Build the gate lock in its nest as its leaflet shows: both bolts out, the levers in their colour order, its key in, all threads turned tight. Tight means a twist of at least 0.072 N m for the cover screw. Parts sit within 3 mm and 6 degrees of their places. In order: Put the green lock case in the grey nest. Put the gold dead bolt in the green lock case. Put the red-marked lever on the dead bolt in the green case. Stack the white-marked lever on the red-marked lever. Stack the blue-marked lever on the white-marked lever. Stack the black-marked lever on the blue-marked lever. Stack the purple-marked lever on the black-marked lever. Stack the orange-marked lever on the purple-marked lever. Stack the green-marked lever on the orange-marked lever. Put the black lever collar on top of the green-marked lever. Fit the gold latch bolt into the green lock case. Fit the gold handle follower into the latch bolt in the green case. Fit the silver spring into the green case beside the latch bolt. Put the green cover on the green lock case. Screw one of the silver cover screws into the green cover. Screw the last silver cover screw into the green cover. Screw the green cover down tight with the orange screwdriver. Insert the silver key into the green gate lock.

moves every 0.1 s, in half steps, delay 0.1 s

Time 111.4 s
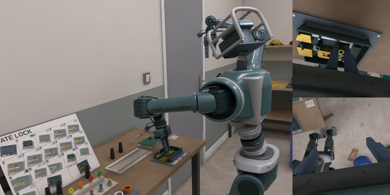C511 R602521650501600500558500581110e667494625 L524640570521597485558500582013e495561509

L500500500
L500500500500500500510
L500500500500500500506
hold
hold
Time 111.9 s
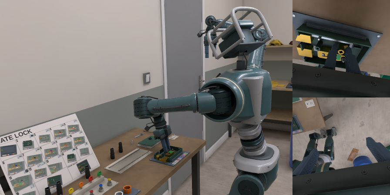C511 R602521650501600500558500581110e667494625 L524640570521597485558500582019e495561509

L500496500
L500478500
L498460501500506500500
L482460514497532495500
L464472525492562492500
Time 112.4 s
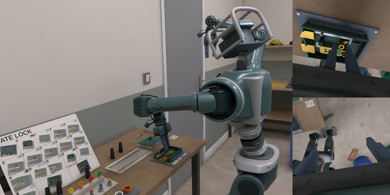C511 R602521650501600500558500581110e667494625 L522634571520596482565500576019e495559510

L451486536486586490500
L443496542482600491500e538500597
L436500545481606495500e547496602
L433500546480608499500e552496591
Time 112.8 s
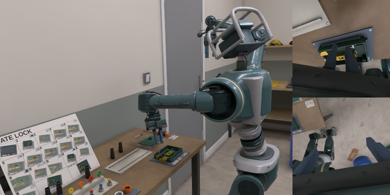C511 R602521650501600500558500581110e667494625 L511632579507592461598500518019e502559529

L431500547481608503500e552498583
L429502549481606507500e547496565
L427500555482606512500e539490546
L426500558484608514500e528486533
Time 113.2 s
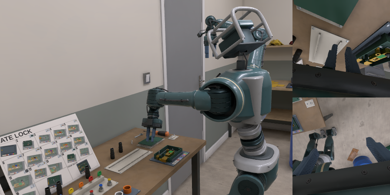C511 R602521650501600500558500581110e667494625 L496632590471585457583500444019e512558543

L427500561487608517500
L428498565491608518500
L431498568495608519500
L436502567499604520500
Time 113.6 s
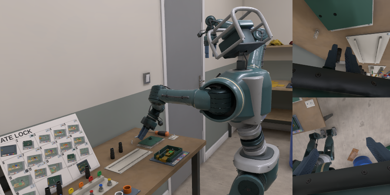C511 R602521650501600500558500581110e667494625 L481632603437577487520500402019e512555543

Re499500502 L449516557502588517500e469504462
L465526544503568513500e474522466
L482524526502540507500e484524477
hold
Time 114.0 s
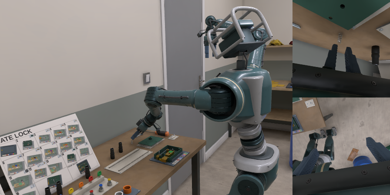C511 R602521650501600500558500581110e667494625 L473635612432571520471499404019e508557537

hold
hold
L499508502
L501518504
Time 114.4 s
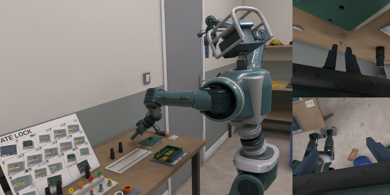C511 R602521650501600500558500581110e667494625 L473636613432570521470500404019e507558537

L503530503
L502538501502500501500
L498528499
L500516500
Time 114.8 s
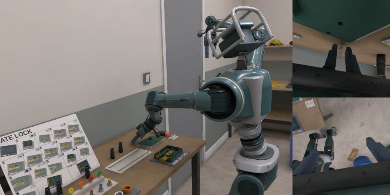C511 R602521650501600500558500581110e667494625 L473642613432570521470500404019e509563538

L500506500
L502506501
hold
hold
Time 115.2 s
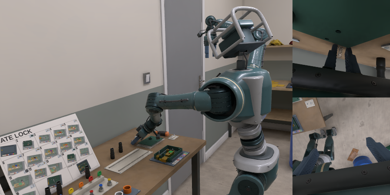C511 R602521650501600500558500581110e667494625 L473643613432570521470500404019e509563538

L500502500500500500488
hold
hold
hold
L499500502
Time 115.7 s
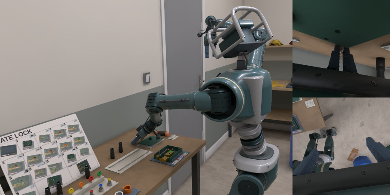C511 R602521650501600500558500581110e667494625 L473643613432570521471500404009e509563538

L499488502
L502472499
L510450492501500498500
L521440483498494491500
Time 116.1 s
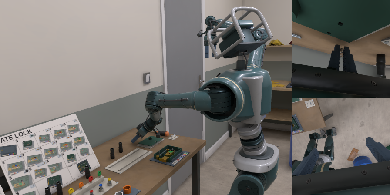C511 R602521650501600500558500581110e667494625 L475638613432570522470501405009e507559537

Re500502500 L539454465494474467500e486456484
L561480450490452439500
L582498442492442423500
L594506437499440419500
